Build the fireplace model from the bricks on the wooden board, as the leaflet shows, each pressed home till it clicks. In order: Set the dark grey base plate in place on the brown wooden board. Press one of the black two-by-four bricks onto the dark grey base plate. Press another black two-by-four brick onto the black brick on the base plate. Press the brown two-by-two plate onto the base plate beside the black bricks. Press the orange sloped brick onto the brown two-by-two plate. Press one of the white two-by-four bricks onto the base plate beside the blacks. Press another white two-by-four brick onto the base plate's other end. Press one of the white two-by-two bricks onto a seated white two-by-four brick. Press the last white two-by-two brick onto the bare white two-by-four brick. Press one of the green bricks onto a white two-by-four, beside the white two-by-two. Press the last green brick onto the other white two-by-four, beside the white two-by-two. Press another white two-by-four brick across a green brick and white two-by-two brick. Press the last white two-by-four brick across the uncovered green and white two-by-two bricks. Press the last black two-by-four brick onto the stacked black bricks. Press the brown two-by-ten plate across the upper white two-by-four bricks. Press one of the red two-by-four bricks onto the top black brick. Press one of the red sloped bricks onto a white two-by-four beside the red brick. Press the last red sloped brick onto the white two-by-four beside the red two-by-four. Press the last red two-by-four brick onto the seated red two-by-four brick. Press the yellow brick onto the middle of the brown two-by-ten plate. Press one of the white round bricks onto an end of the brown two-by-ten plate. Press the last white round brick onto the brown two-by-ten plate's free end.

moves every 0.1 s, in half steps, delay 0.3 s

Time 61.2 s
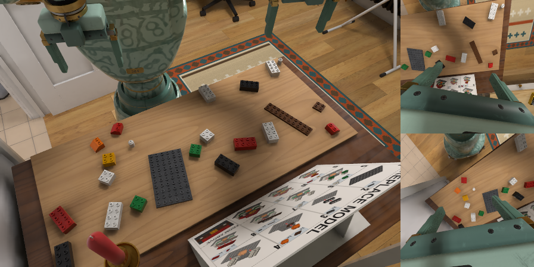C556 R442604365500600500599500515110e369553366 L552594383500600500599500515110e565546454

hold
L514512510497500503500
L536532526491500510500
R501498502 L550546536486500513500
L552548535486500513500
L533536523491500510500
R498500501 L511516509
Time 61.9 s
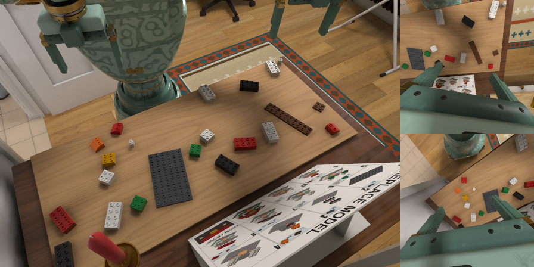C556 R442604364500600500599500515110e369553366 L558598386496600495599505515110e569552458

hold
hold
L501498502500500500500
hold
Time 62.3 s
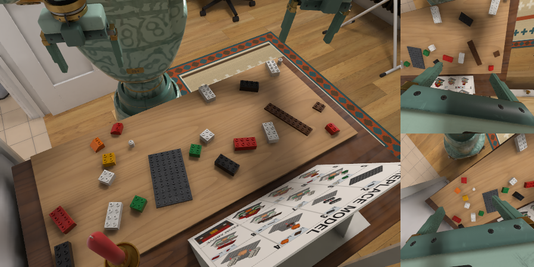C556 R442604364500600500599500515110e369553366 L564604390489599489598512515110e575569466

hold
L498502501501500502500
L496508501499500504500
L492518501498500507500
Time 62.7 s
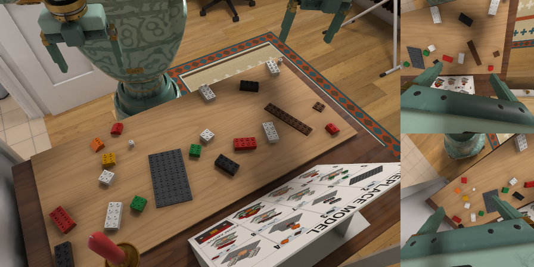C556 R442604365500600500599500515110e369553366 L564604390489599489598512515110e575569466

L485526499499500509500e509534497
L477532495500502513500e513546489
L469538489499504515500e514554485
L456540483500508517500e514560478
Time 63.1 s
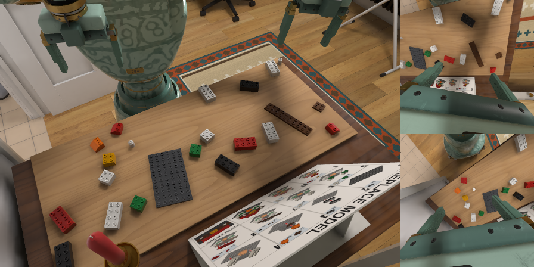C556 R442604365500600500599500515110e369553366 L563607390485598488598516515110e575571466

L442538478500512517500e515562463
L428536470501516515500
L418530465499520511500e507554434
L408524466501524508500e501540423
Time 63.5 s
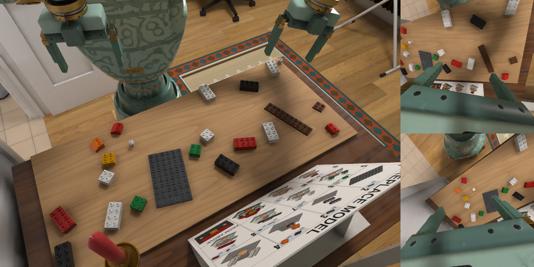C556 R442604365500600500599500515110e369553366 L555616387473596489595528510110e578582463

L402514468499528504500e495526417
L401506470499530496500e488512409
L403500476499530492500e483494407
L410496484497530486500e481482413
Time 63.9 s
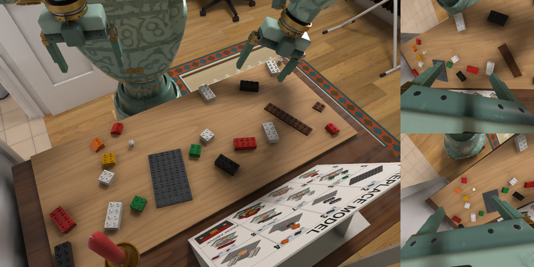C556 R442604365500600500599500515110e369553366 L536622380464593495593535495110e580594449

L423494490496528482500e474470418
L435492495497526480500e470460426
L447492499497522478500e470452438
L458494502494518477500e473450452
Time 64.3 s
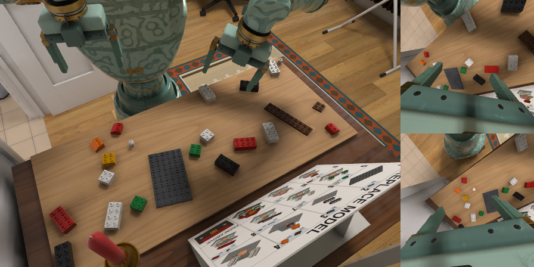C556 R442604364500600500599500515110e369553366 L516623375472596501592527473110e576594428

L472496503495516479500e472454461
L482496502495512480500e475458470
L488496502497508484500e480468477
L492496503499504490500e487482486
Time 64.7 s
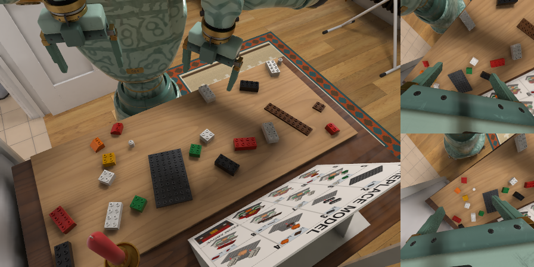C556 R442604365500600500599500515110e369553366 L505622375490599502590510457110e569584414

L496498501499502496500e494490496
hold
L501498502
hold
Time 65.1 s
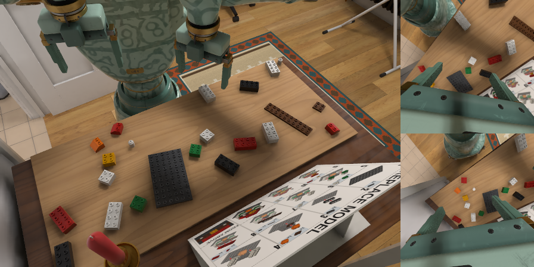C556 R442604364500600500599500515110e369553366 L503621375500600500588500453110e565577409

hold
hold
hold
hold
hold
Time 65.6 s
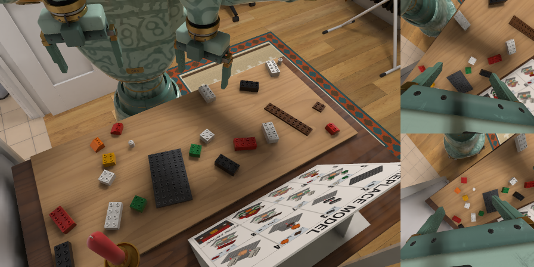C556 R442604365500600500599500515110e369553366 L503621375500600500588500452110e565576409

L499498503 B500502503
B499510512
B497521526
B496532540
B495540550
B493545556
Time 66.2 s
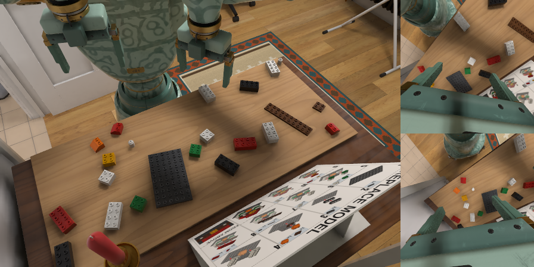C556 R444604365500600500599500517110e373553366 L505621376500600500589500454110e568576411

B492547559
B493546559
B494542554
B495536545
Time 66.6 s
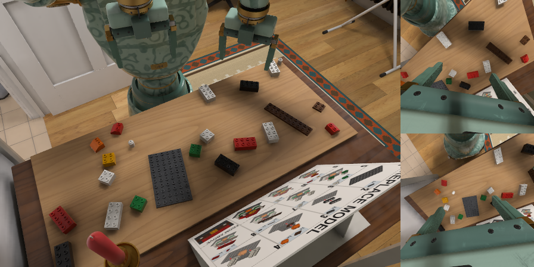C556 R476604372500600500595500531110e404553363 L534621392500600500594500467110e590576436

B496528534
B497518520
hold
hold
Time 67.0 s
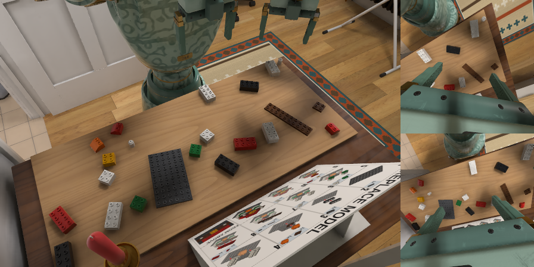C556 R504603385500600500589500545110e440553365 L559620413500600500598500481110e611576468

hold
hold
hold
hold
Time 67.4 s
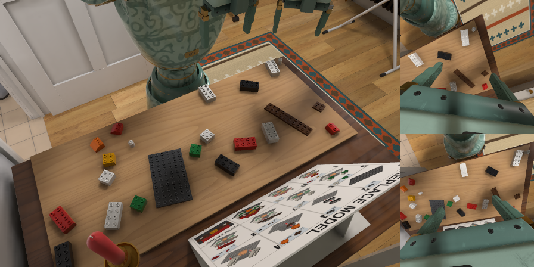C556 R515603390500600499587501550110e452553367 L569620422500600500599500487110e616578478

hold
hold
hold
hold
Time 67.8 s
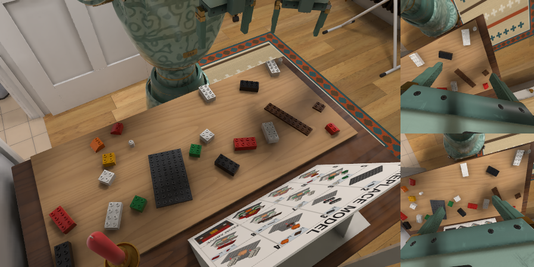C556 R515603390500600500587500549110e452553367 L568620422500600500599500487110e616578478

R504506499 L504508501
R505518496e466518486 L504520499e491476480
R507534496e470534481 L505536496e492480477
R507540496e469540477 L507542496e493492475
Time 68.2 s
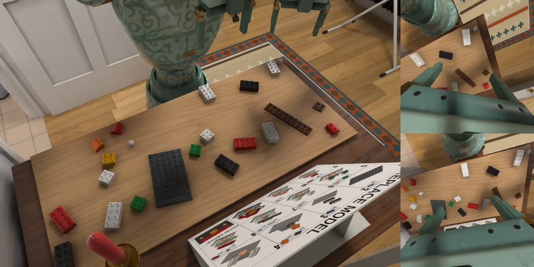C556 R514603390500600500587500549110e451553367 L568620421500600500599500486110e616578478

R504532499e468534479 L506532498e492492477
R501516504 L501518502500500500500e491478480
hold
L502502499
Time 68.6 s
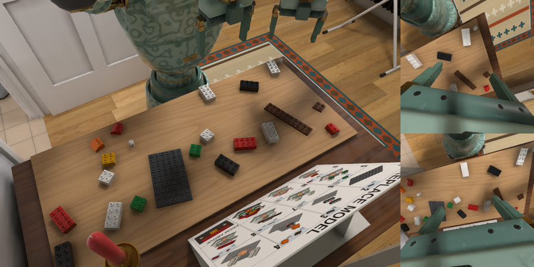C556 R515610390500600500587500549110e452559365 L568627421500600500599500486110e616579478

L504502499
hold
hold
R494506481500502500500
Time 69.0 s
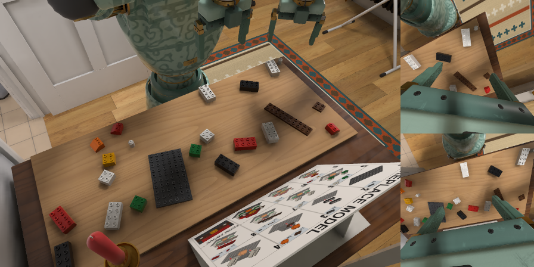C556 R514611390500600499587500549110e452561364 L568628422501600500599499486110e616579479

R478512455500506500500
R466526431500508500500
R460540419501508502500
R457552417501508502500
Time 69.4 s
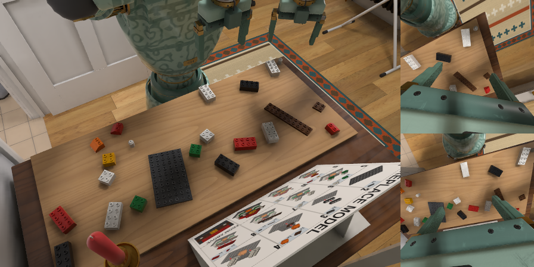C556 R514612389500600499587500549110e451562363 L568628422501600500599499486110e616579479

R458558419500508500500
R458564421498510501500
R461568423499510503500
R461570424501508502500
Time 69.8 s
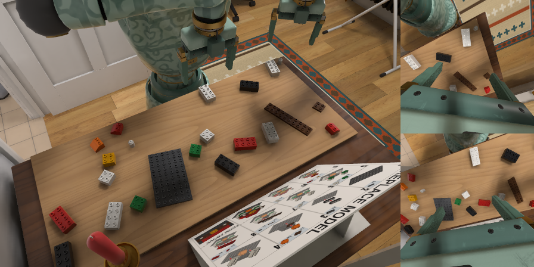C556 R506618375500600500590500544110e438567359 L568628422501600500599499486110e616579479

R462570426500508500500
R463572428498508501500
R463574430498510501500
R463576430498510501500
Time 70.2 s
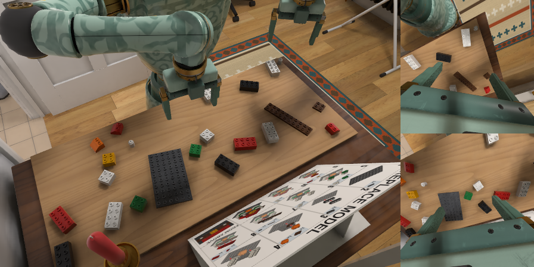C556 R495634356500600501593500537110e427576356 L568628422501600500599499486110e616579479

R463578430498508501500
R469570441500508500500
R477556453500508500500
R488534470498506501500
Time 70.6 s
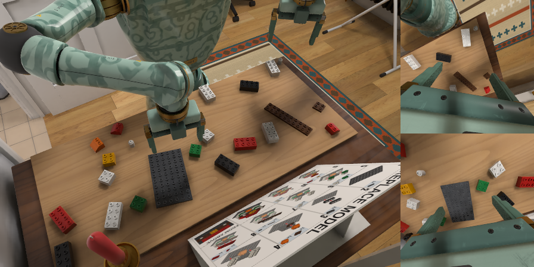C556 R486650340500600500595500530110e420585355 L568628422501600500599499486110e616579479

R498514488
R503504497
hold
hold
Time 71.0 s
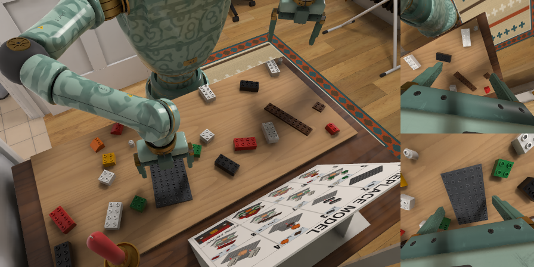C556 R480661330500600500597500525110e418592355 L568628422501600500599499486110e616579479

hold
hold
R506504498
hold
R505504496
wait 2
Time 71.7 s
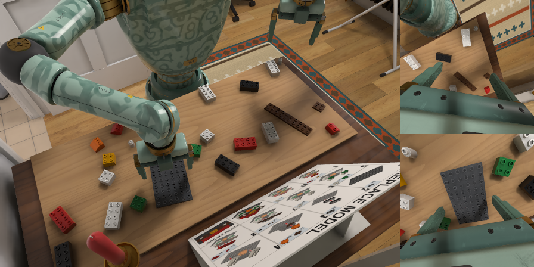C556 R480662330500600500597500525110e418592355 L568628422501600500599499486110e616579479

R504526501
R504548501501502502500
R504544499
R504526499500500500500
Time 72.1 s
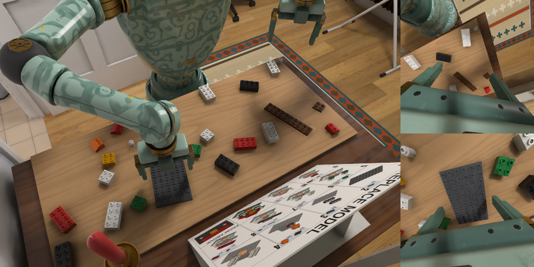C556 R480662330500600500597500525110e419592354 L568628422501600500599499486110e616579479

R504512499
hold
hold
R504502499500500500460
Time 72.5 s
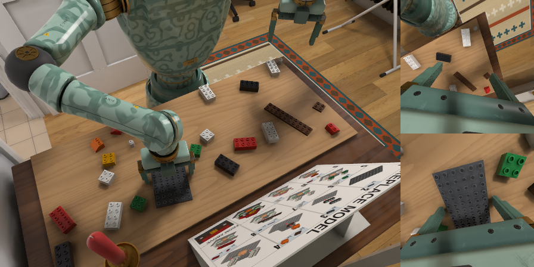C556 R481670330500600500597500524110e420596354 L568628422501600500599499486110e616579479

R502502499500500500460
R502502499500500500460
R503504497500500500490
R504500499500500500490
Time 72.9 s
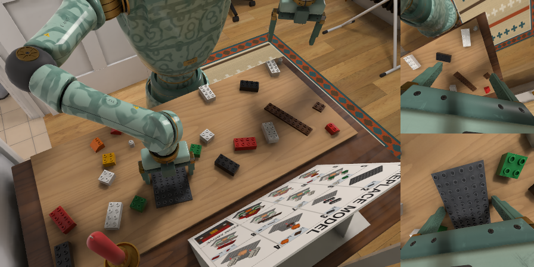C556 R481670330500600500597500524095e420596354 L568628422501600500599499486110e616579479

R507482502500500500490
R511464509500502500500
R525456523501514502500
R538456536501526502500
R542464543501532502500
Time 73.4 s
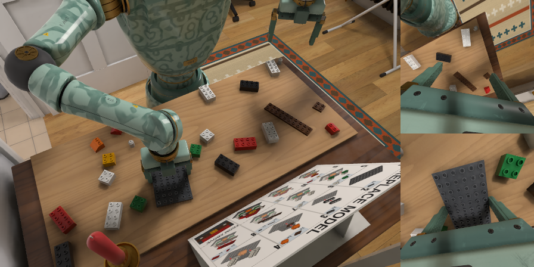C556 R481668330500600500597500524094e420595354 L568628422501600500599499486110e616579479

R546470548502534499500
R547476551502534499500
R549480551500534500500
R551486550500534500500
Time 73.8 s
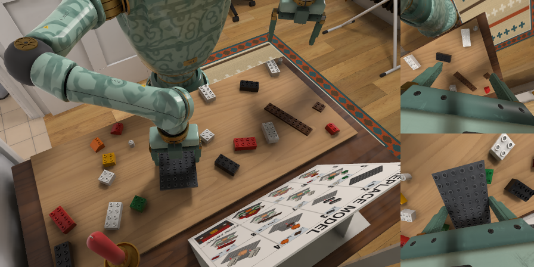C556 R488658338499600500600501507094e423591354 L568628422501600500599499486110e616579479

R552490552500534500500
R550494555500534500500
R552496552502532499500
R552500552502532499500
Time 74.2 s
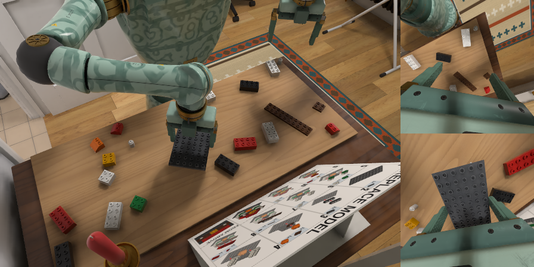C556 R498653349500600500598500481094e431589353 L568628422501600500599499486110e616579479

R552506552500534500500
R552512552500534500500
R550516553500534500500
R549524551500534500500
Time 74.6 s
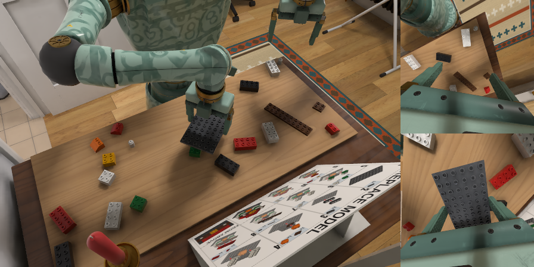C556 R508652362500600500590500456094e442590353 L568628422501600500599499486110e616579479

R548532547500534500500
R544542542500534500500
R538550536500532500500
R527550524499532498500
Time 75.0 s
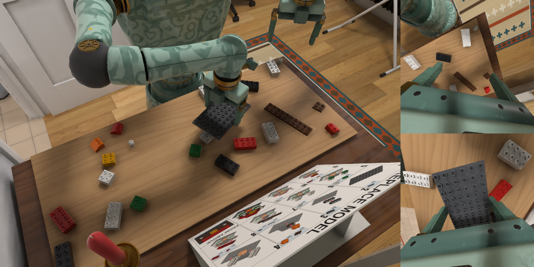C556 R519655374500600500575500434094e454594354 L568628422501600500599499486110e616579479

R518542515499532498500
R509532508502520499500
R504524501
R503516497
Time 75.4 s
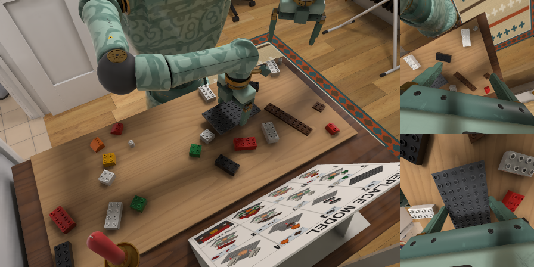C556 R526663381499600500559500419094e463602357 L568628422501600500599499486110e616579479

R503512497
hold
R504504499
hold
